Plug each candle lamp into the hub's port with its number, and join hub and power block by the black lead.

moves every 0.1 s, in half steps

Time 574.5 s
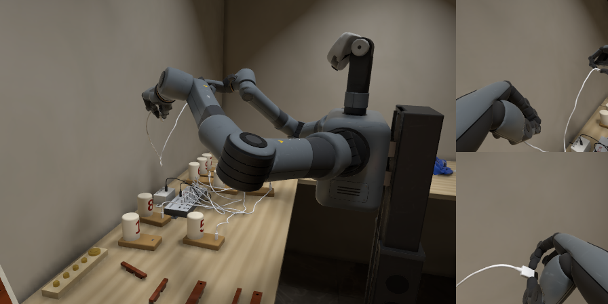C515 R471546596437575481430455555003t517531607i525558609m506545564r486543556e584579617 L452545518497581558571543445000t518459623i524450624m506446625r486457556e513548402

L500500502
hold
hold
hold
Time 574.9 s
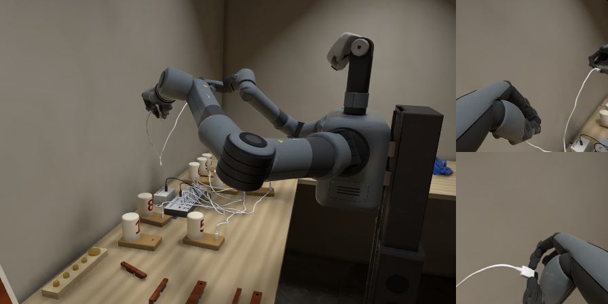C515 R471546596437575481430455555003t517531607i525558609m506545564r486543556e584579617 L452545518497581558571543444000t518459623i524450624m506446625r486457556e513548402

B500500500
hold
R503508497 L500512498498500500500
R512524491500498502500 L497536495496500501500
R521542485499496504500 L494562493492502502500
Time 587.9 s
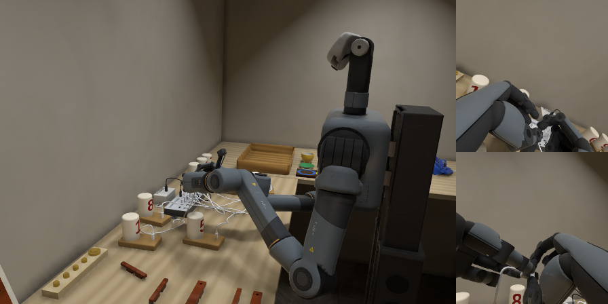C515 R479608538412546492458431559003t517532607i525557609m506545564r486543556e609630564 L478605532503537593600490500014t517468624i525438625m506438625r487460567e558628431

Lt500496500i499505500m500505500
L500500502t500496500i499506500m500505500
Lt500496500i499506500m500505500
Lt500501500i499506500m500506500
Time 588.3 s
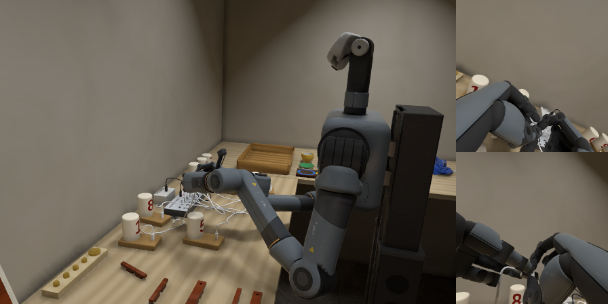C515 R479608538412546492458431559003t517532607i525557609m506545564r486543556e608630564 L478605532503537593600490500004t517465624i524445625m506444625r487460567e558628431

Lt500501500i499507500m500506500
Li499507499m500500499
Lt501486496i499507497m500506496r500500499
Lt503474491i499511495m500511494r500500497
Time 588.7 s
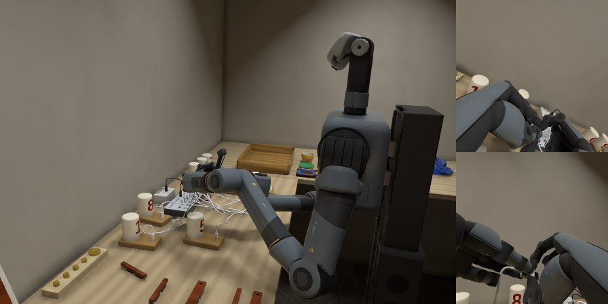C515 R479608538412546492458431559003t517531607i525557609m506545564r486543556e609630564 L478605532503537593600490500000t517465624i524451624m506447625r487460567e558628431

Lt504467485i499513493m500515492
Lt503476490i499510495m500512494r500500497
Lt502479491i499509496r500500497
Lr500500497
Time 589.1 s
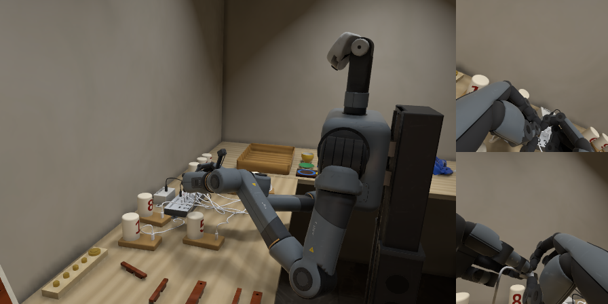C515 R479608538412546492459431559003t518531607i525557608m506545564r486543556e609630564 L478605532503537593600490501000t517461623i524451624m506447625r487459563e558628431

Rt501509497 Lr500500497
Li499510496r500500497
hold
Lt502478491r500499497
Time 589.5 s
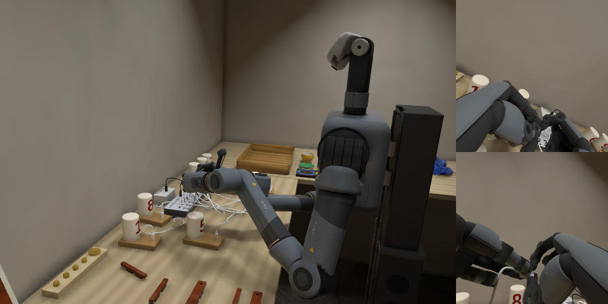C515 R479608538412546492459431559002t517532607i525557608m506545564r486543556e609630564 L478605532503537593600490500000t517461623i524451624m506447625r487459558e558628431

Lt502477490i499511495
Rt501506498i499492495 Lt502476490m500513493
Rt501502499i500497498 Li499512495r500499499
Rt500499500i500501500 Lt503475489m500514493
Rt500499500 Li499512494
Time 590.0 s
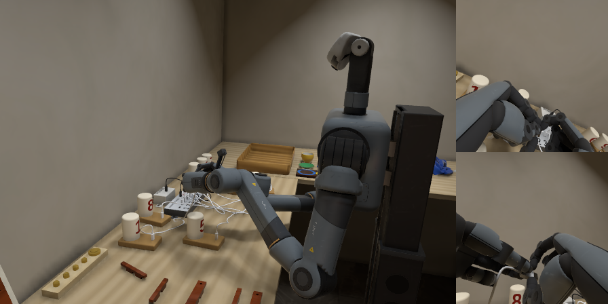C515 R479608538412546492458431559004t517531607i525558608m506545564r486543556e609630564 L478605532503537593600490500000t517461623i524451624m506446625r486458557e558628431

Rt500498500i500502500 Lt503474488i499513494m500515492
Rt500497500i500503500 Lt503473488
Rt500494500i501508500m500500502r500499502 Lt503471486i499514493m500516491
Rt500497501i501509501m500499505r500499505
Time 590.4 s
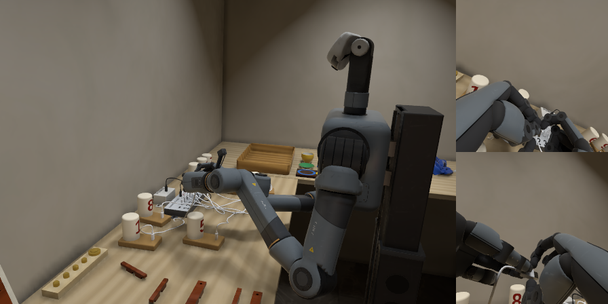C515 R479608538412546492458431559011t517526607i525562608m506545565r487542558e609630564 L478605532503537593600490500000t517461623i524451624m506447625r486458557e558628431

Ri501508501m500500506r500499505
Ri500506501m500500506r500499506
Rt500501500m500500506r500499505
R509496504i500499500r500499504
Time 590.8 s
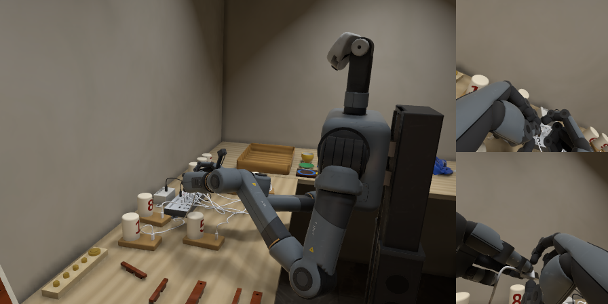C515 R479608538412546492458431559014t517526608i526570609m506544573r487540565e608630564 L478605532503537593600490500000t517461623i524451624m506447625r486458557e558628431

R521492510i500497500
R530490514m500500501r500500501
R532488513
R523492509i500499500
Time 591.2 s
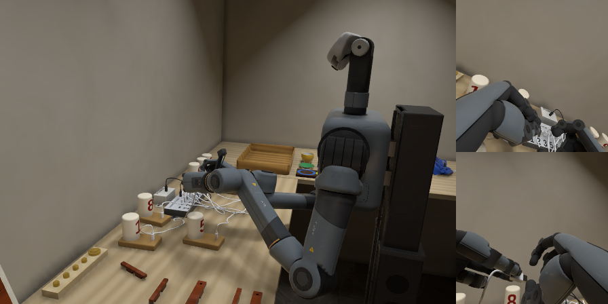C515 R485606541412546492458431559012t517526608i526567609m506544574r487540566e614629565 L478605532503537593600490500000t517461623i524451624m506447625r486458557e558628431

hold
hold
hold
R504502509 L489506517491506506500
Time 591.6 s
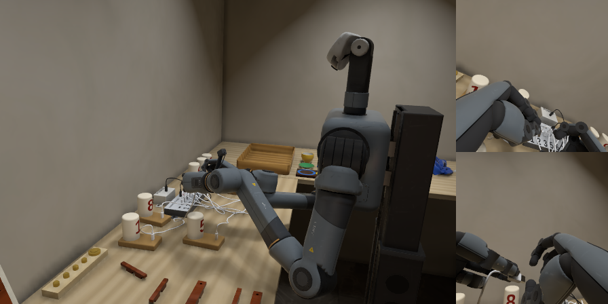C515 R485606541412546492458430559011t517527608i526566609m506544574r487540566e615629565 L478605532503537593600491500000t517461623i524451624m506447625r486458557e558628431

R511502520 L479514535480514513500
R515502529 L473518545473518518500
R516502535 L473516545472522521500
R519504539 L477514544468526523500
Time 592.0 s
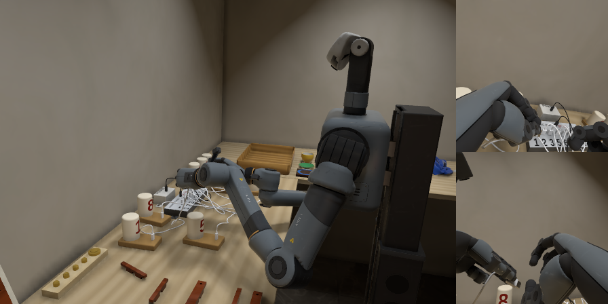C515 R489607548412546492458430559011t517527608i526566609m506544574r487540566e619628569 L472609541510556582599503486000t517461623i524451624m506447625r486458557e543624432

R521502540 L477516544465528526500
R522502544 L477516544461528529500
R523504548e534482531 L477514544461528527500
R523504550 L477514544463528527500
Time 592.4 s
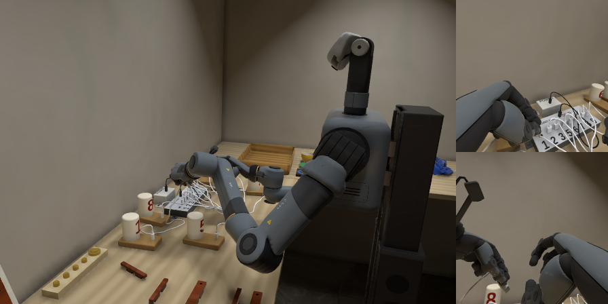C515 R494607558412546492459430559011t517527608i526566609m506544574r487540566e627625574 L467613550512579560591515462000t517461623i524451624m506447625r486458557e526614436

R523502548 L479514544463528529500
R522504544500500498500 L481514543463528529500
R519504539 L479516544463528527500
R516502535 L479520544465528526500
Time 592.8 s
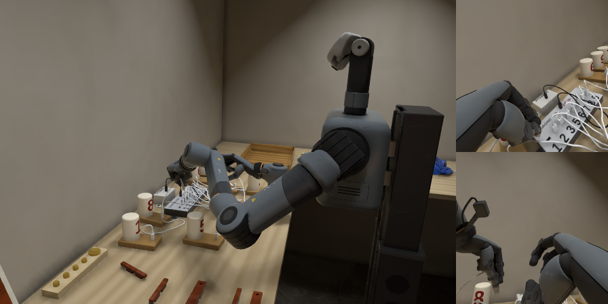C515 R498608567412547492458431559011t517527608i526566609m506544574r487540566e634621578 L462617559504594534577519439000t517461623i524451624m506447625r486458557e513602444

R516502533 L481522543467526526500
R514502528e519486512 L482526539470524523500
R511502522 L485532536474520520500
R507500513 L488540527481514515500
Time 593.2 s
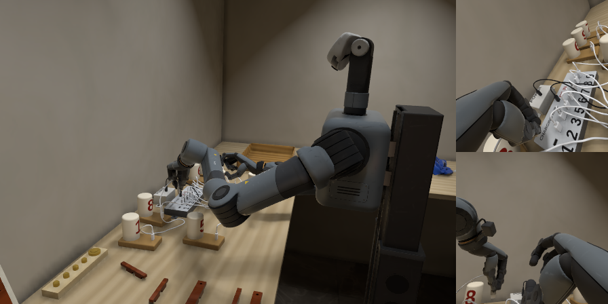C515 R501608572412547492458431558011t517527608i526566609m506544574r487540566e638618581 L458624567492599513562515423000t517461623i524451624m506447625r486458557e507594456

L493548516488510509500
L497548507493506506500
L498540500
L500524500
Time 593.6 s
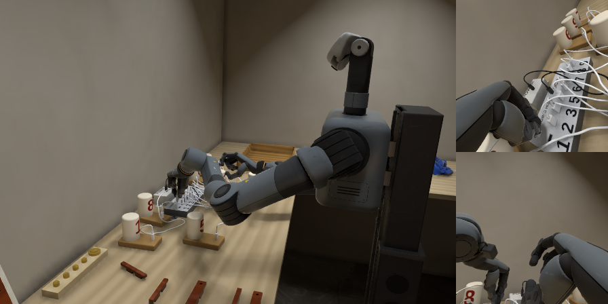C515 R501608573412547492458431558011t517527608i526566609m506544574r487540566e639618581 L457633568489599509559513420000t517461623i524451624m506447625r486458557e508595460

hold
hold
hold
L504504499
L510510500502502502500
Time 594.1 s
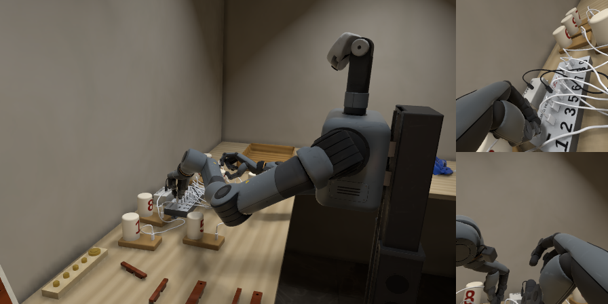C515 R501608573412547492458431559011t517527608i526566609m506544574r487540566e639618581 L457634568489599509559514420000t517461623i524451624m506447625r486458557e509595459

L512512499503504503500
L508510498
L506512499
L502512502
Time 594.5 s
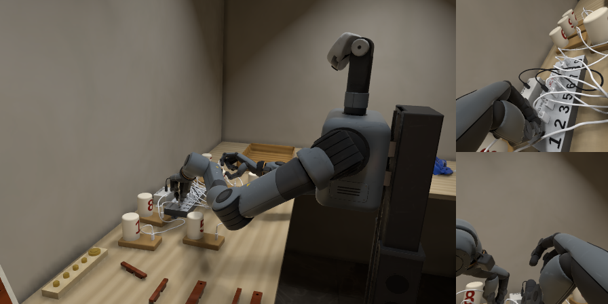C515 R501608573412547492458431559011t517527608i526566609m506544574r487540566e639618581 L459636568488599511557516420000t517461623i524451624m506447625r486458556e510597458

L500512500
L500510500
L500512498
L502512498
